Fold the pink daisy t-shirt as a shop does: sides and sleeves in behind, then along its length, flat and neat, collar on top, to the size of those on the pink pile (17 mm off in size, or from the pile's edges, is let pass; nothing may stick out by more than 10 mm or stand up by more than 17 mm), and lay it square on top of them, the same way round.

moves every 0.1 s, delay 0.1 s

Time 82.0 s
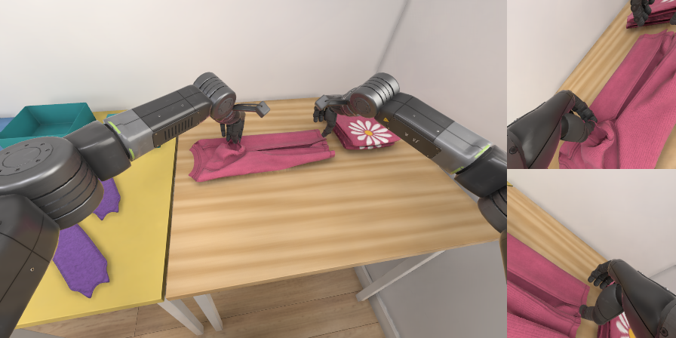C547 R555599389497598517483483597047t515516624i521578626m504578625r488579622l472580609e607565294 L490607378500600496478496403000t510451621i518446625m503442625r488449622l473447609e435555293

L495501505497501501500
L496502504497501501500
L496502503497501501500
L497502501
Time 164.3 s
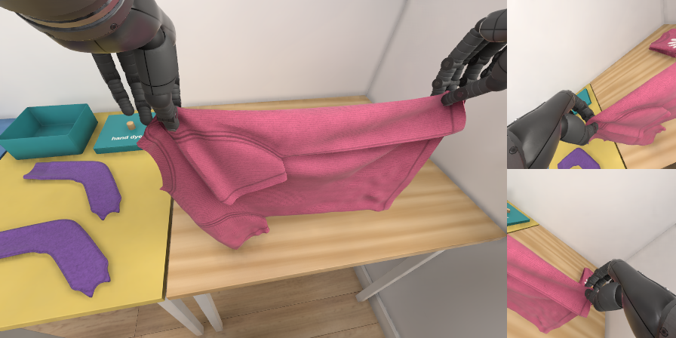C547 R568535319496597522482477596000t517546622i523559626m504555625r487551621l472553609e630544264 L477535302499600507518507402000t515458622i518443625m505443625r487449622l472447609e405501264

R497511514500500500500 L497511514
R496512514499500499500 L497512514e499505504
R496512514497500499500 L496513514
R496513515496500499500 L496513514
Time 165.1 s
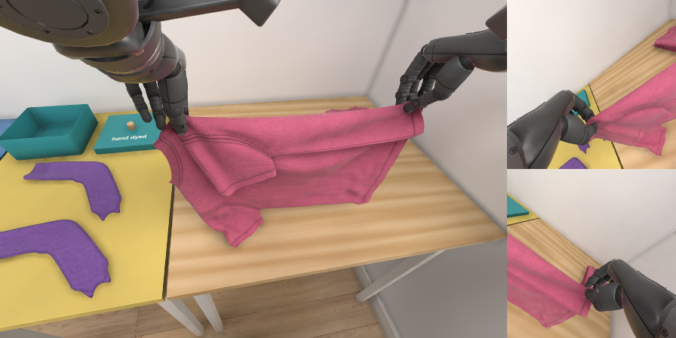C547 R566545330497599516482483597000t517546622i523559626m504555625r487551621l472553609e628546269 L475545313498600507518508402000t515458622i518443625m505443625r487449622l472447609e403508268

R496515516496500499500 L496515516
R496514516497500499500 L496515515
R496515516498501500500 L496515515
R496514516498500500500 L496515516
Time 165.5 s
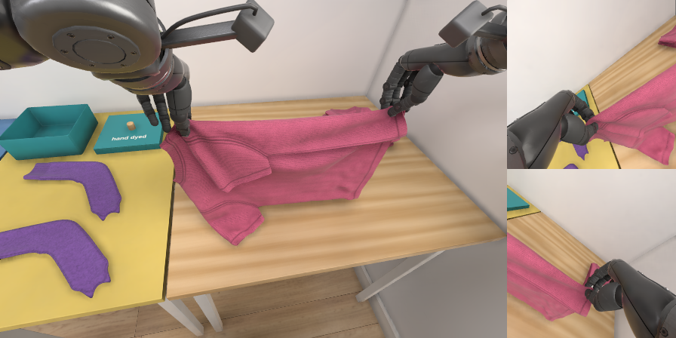C547 R564552337499600509482491598000t517546622i523559626m504555625r487551621l472553609e626547273 L474552321498600508518508402000t515458622i518443625m505443625r487449622l472447609e403512271

R497515516 L496515516
R496515517499500499500 L497515516499500500500
R496515517499500499500 L496515516
R495515517e495502508 L496516517499500499500e502509506
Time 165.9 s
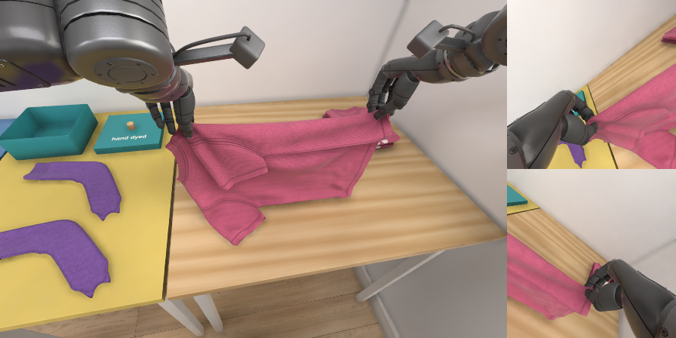C547 R563558344499600507482493598000t517546622i523559626m504555625r487551621l472553609e624549276 L473558327498600508518508402000t515458622i518443625m505443625r487449622l472447609e403516273

R496515517499500500500 L496516517499500499500
R496515515 L496515516499500499500
R498509510 L497509510499500500500
L498504504
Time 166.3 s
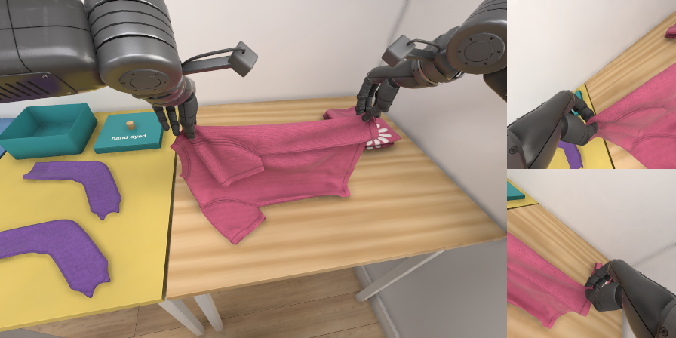C547 R562564350499600505482495598000t517546622i523559626m504555625r487551621l472553609e623550279 L472564334499600506518506402000t515458622i518443625m505443625r487449622l472447609e403519275

R499499499
hold
hold
hold
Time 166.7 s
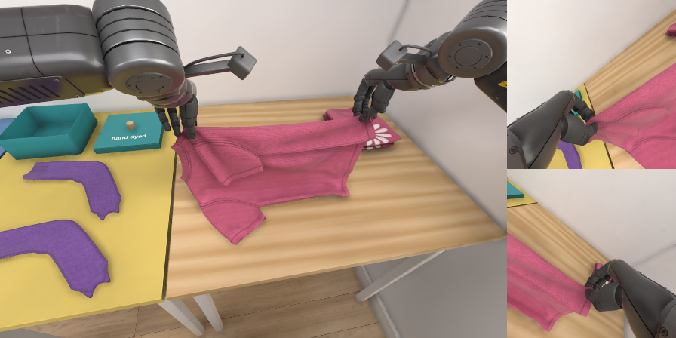C547 R562565352499600505482495598000t517546622i523559626m504555625r487551621l472553609e622550279 L471565335499600505518505402000t515458622i518443625m505443625r487449622l472447609e403520276

hold
hold
hold
hold
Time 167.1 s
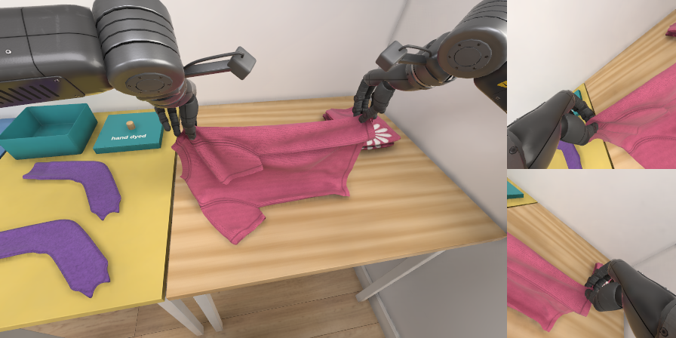C547 R562566352499600505482495598000t517546622i523559626m504555625r487551621l472553609e622551279 L471566335499600505518505402000t515458622i518443625m505443625r487449622l472447609e403520276

hold
hold
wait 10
R499501502 L499501502
R498504506 L498504506
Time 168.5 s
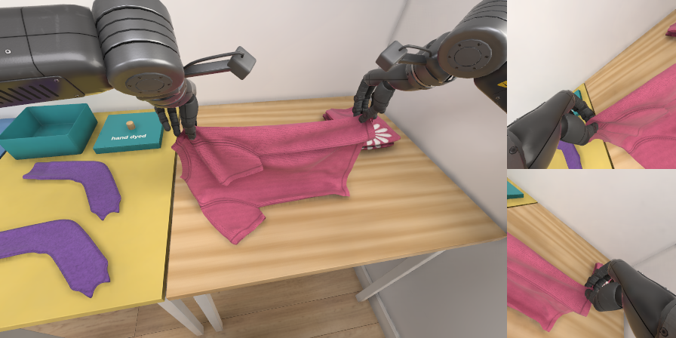C547 R562565352499600505482495598000t517546622i523559626m504555625r487551621l472553609e622550279 L471565335499600505518505402000t515458622i518443625m505443625r487449622l472447609e403520276

R497507509499500500500 L497507509499500500500
R497508510 L497509510
R498508511 L497509510499501499500
R498508511 L497509511
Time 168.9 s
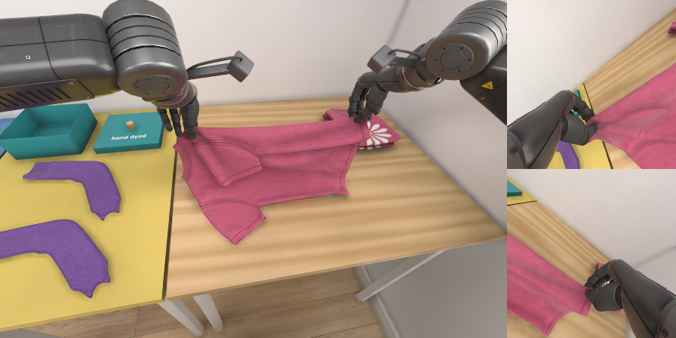C547 R561569355499600504482496598000t517546622i523559626m504555625r487551621l472553609e621551281 L471569339499600504518504402000t515458622i518443625m505443625r487449622l472447609e404522277

R497509512 L497510512
R496511513499500499500 L497511513
R497512515 L497512514499500500500
R497513515499500500500 L496513515
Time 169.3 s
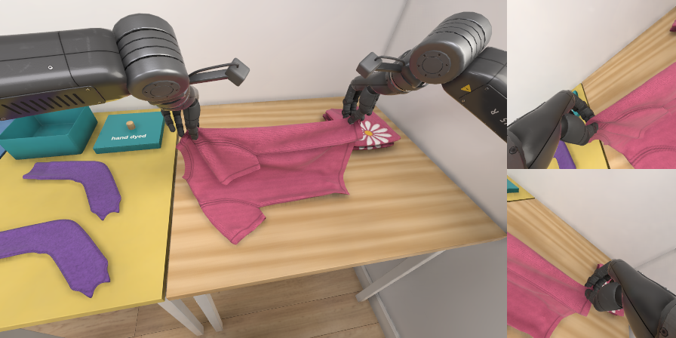C547 R560573361500600503482497598000t517546622i523559626m504555625r487551621l472553609e619553284 L470573344500600504518504402000t515458622i518443625m505443625r487449622l472447609e404525278

R497513515499500500500 L496514516499500499500e506507506
R496514516 L496514516499500499500
R496514516499500499500 L496514516
R496515517 L496516517499500500500
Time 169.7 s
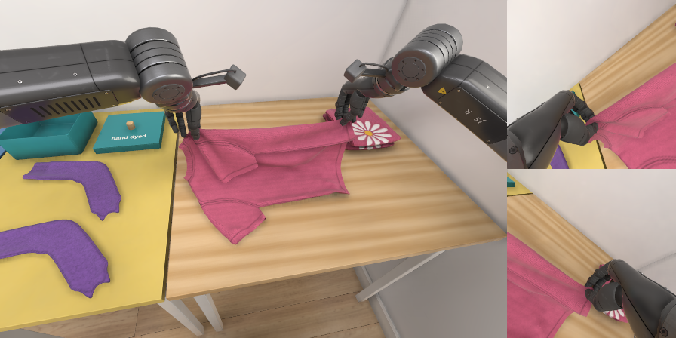C547 R559579367500600502482498598000t517546622i523559626m504555625r487551621l472553609e616555287 L469579351500600501518501402000t515458622i518443625m505443625r487449622l472447609e406528280

R496515517499500500500 L496516517499500500500
R496516517499501500500 L496516517498500499500
R496515517499500500500 L496515517
R496515518499500499500 L496516518499500499500
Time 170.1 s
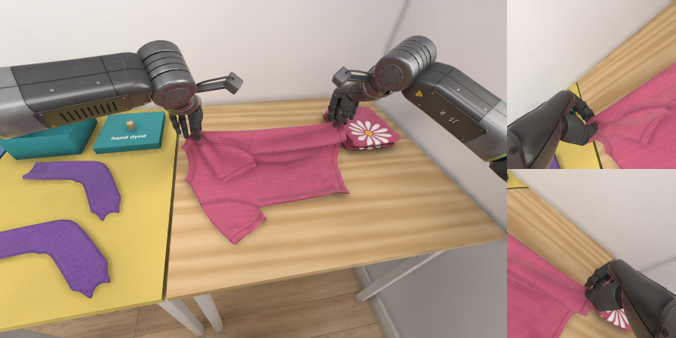C547 R558586374500600500482500598000t517547622i523559626m504555625r487551621l472553609e612557291 L467585358501600499517499402000t515458622i518443625m505443625r487449622l472447609e409533283

R496516518498500499500 L496516518499500500500
R496516517 L495516518498499500500
R496516517498500500500 L496516517
R497515516 L496516516499500500500
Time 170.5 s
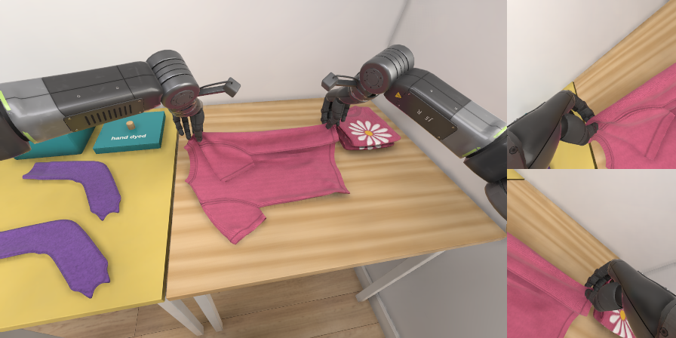C547 R557592381501600497482503598000t517547622i523559626m504555625r487551621l472553609e607559295 L466592365501600496518496402000t515458622i518443625m505443625r487449622l472447609e412538286

R496515516499500500500 L497515515499500500500e513509506
R496515515499500499500 L496515515498500499500
R496514515499500499500 L496514514
R497514514498500499500 L496515514499500499500
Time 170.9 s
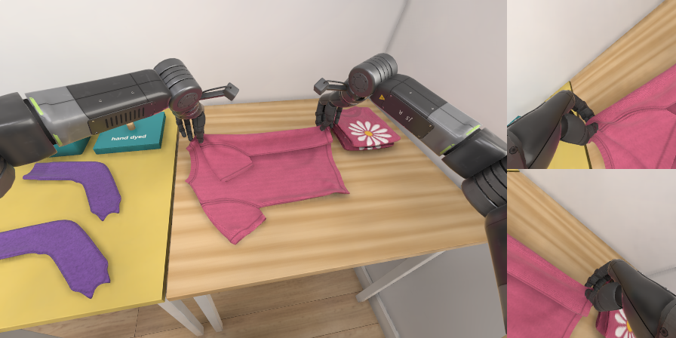C547 R556598387501600495482505598000t517547622i523559626m504555625r487551621l472553609e601561299 L465598370501600495518494402000t515458622i518443625m505443625r487449622l472447609e417542288

R497513513 L497514513499500500500
R497512512499500500500 L497513512499500500500
R497512511499500500500 L498512511499500500500
R497511510 L497511510499500500500
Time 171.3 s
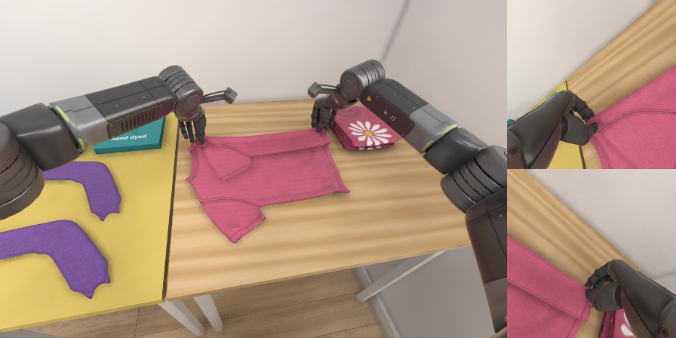C547 R555605393501600492482508598000t517547622i523559626m504555625r487551621l472553609e595562303 L464605377502600492518492402000t515458622i518443625m505443625r487449622l472447609e422546290

R497511509499500500500 L498511509499500500500
R498510508 L497510508499500500500
R497508507499501499500 L498509507
R498507506 L497508506
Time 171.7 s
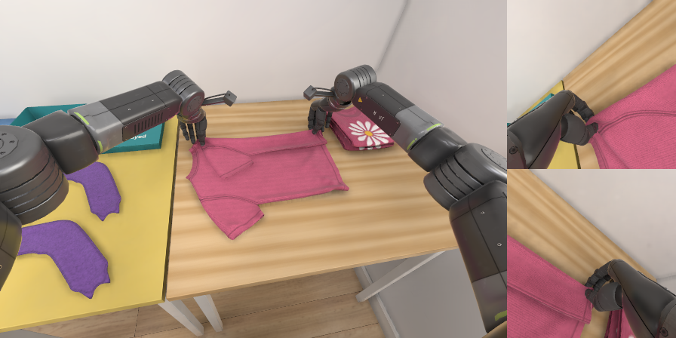C547 R554610397501600491482510598000t517547622i523559626m504555625r487551621l472553609e589563305 L463610380502599490517490402000t515458622i518443625m505443625r487449622l472447609e427550291

L499504503500500499500
R500501500500500500500
hold
hold
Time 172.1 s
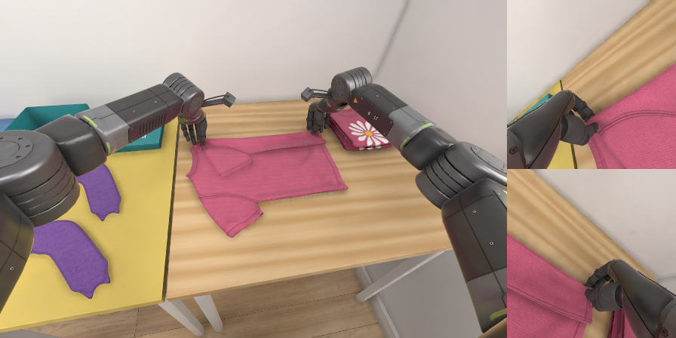C547 R554611398502599490483510598000t517547622i523559626m504555625r487551621l472553609e587564306 L463611382502599490517490402000t515458622i518443625m505443625r487449622l472447609e429552292

hold
R499498499
L499499499
R499499501502499500500 L499500500502500501500
R499500502503499501500 L499501501503500501500
R499501502504500501500 L499502501504499501500
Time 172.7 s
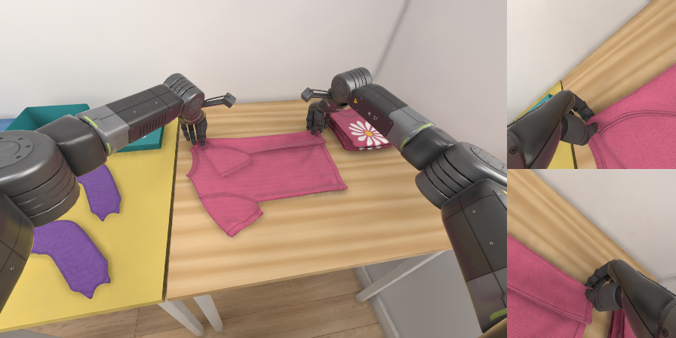C547 R553612399502600491482509598000t517547622i523559626m504555625r487551621l472553609e587564306 L463612382502600491517491402000t515458622i518443625m505443625r487449622l472447609e429552292

R499500501503500501500t502522488i497482493m500493497r500501500l500501500 L498501501503499501500t503475487i502517493m500509496r500499500l500499500
Rt500509495i498490496m500498498r500505501l500505500 Lt502488495i502509497m499503498r500495500l500495500
R499498499501500500500t499492501i499499499m500505500r500508500l500507500 Lt500504501i502499500m499497500r500490500l501493500
Rt499486503i500503500m500507501r500508500l499509500 Lt499509502i501496500m500495500r500490500l500493500
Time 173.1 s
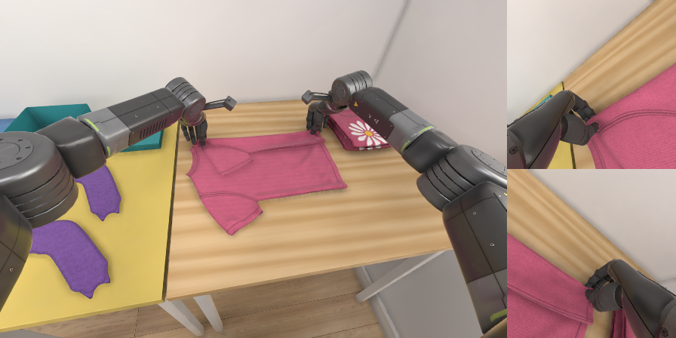C547 R553612400501600494482506598000t516546622i522558626m504555624r487554622l472556609e587565306 L463612383501600494518494402001t516459623i520443625m504442625r487446622l472445609e429553292

Rt499485503i499504500m500507501r500507500l500507500 Lt499510502i501495500l500493500
Rt499490502 Lt499509501
Rt500497500i500501500m500501500 Lt500503500i500499500
Rm500499500
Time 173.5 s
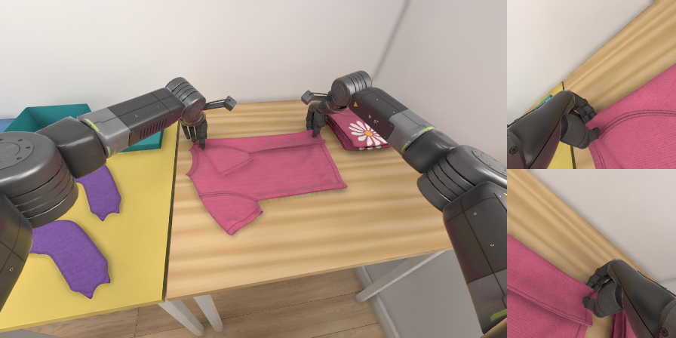C547 R553612400501600495482505598016t515531625i521562626m504563625r487562622l472564609e588565306 L463612383501600494518494402016t515469624i521438625m504438625r487438622l472437609e429553292

Rt500496500i500505500m500504500r500505500l500505500 Lt500504500i500495500m500495500r500494500l500494500
Rt500494500i500506500m500506500r500506500l500506500 Lt500505500i500494500m500494500l500493500
Rm500505500
Ll500498500
hold
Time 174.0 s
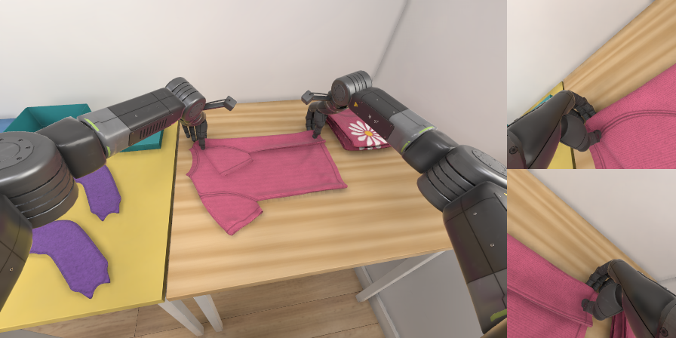C547 R553612400501600495482505598026t515526624i521567626m504567625r487568622l472569609e588565306 L463612383501600494518494402026t515473624i521433625m504433625r487432622l472430609e429553292

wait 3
R499494500501500500500t500496500i500504500m500504500r500504500l500505500 L499493500502500500500t500506500i500494500m500494500r500494500l500494500
R499490501503500500500 L499487501503500500500t500508500i500493500m500493500r500492500l500493500
R499485501504500501500 L499481501504501500500
R500484499503500501500 L500481500504501500500t500503500e497489500
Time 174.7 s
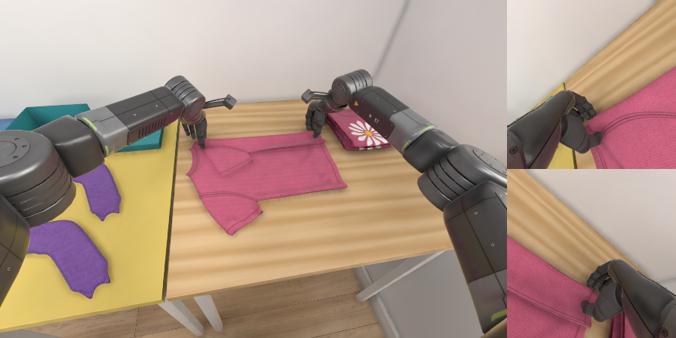C547 R553611400501600496482504598033t515523624i521571626m504571625r487571622l472574609e588564306 L462610384500600496518496402036t515478624i521428625m504427625r487427622l472425609e428552292

R499483499503500500500 L501480498
R499483498502500500500 L501479496
R500482496 L503477490
R501479492 L505475485
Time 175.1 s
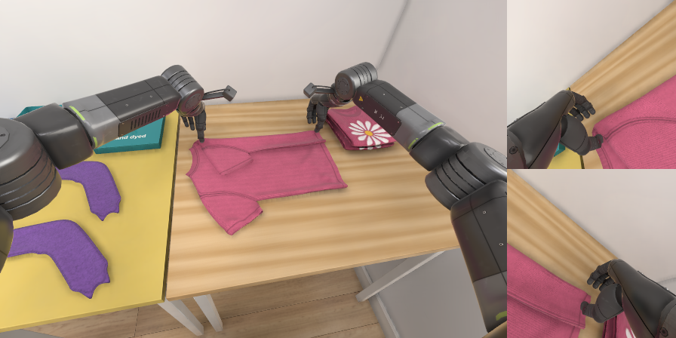C547 R553605401500600500482500598035t515522624i521572626m504572625r487572622l472575609e590563305 L463603384500600500518500402041t515481624i521425625m504425625r487424622l472423609e426547291

R501478487 L509476479
R502478482 L510478475
R503481479 L511485472500500500500
R503484477 L511491472e490488495
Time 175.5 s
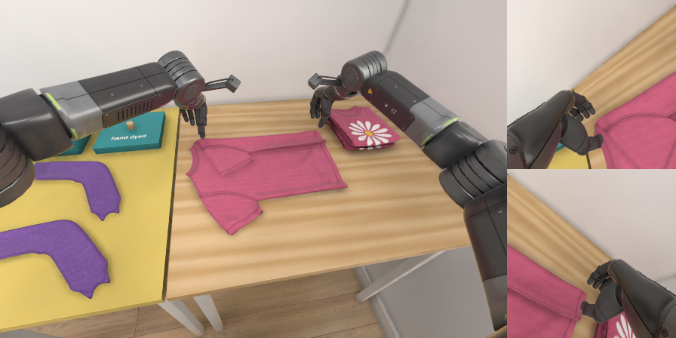C547 R554597397500600500482500598035t515522624i521572626m504572625r487572622l472575609e595560303 L466594377500600500518500402041t515481624i521425625m504425625r487424622l472423609e421541289

R503490476 L511496473
R503494477 L511498473
R504498477 L511499472
R503499477 L511499471500500500500
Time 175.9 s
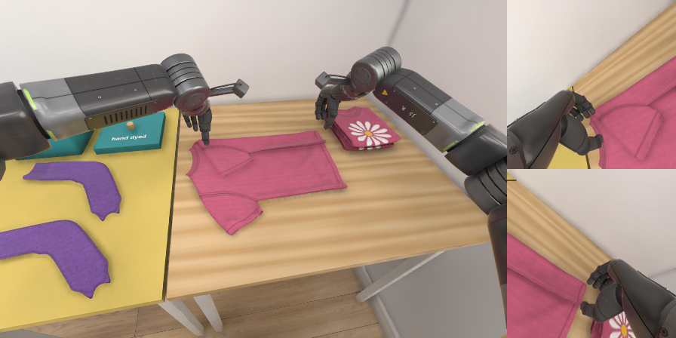C547 R555593388500600500482500598035t515522624i521572626m504572625r487572622l472575609e602559299 L471593367500600500518500402041t515481624i521425625m504425625r487424622l472423609e417538288

R503499475 L512499470
R503499475 L513500469
R504499474 L512500468e497495498
R504501474 L512500468e498493498
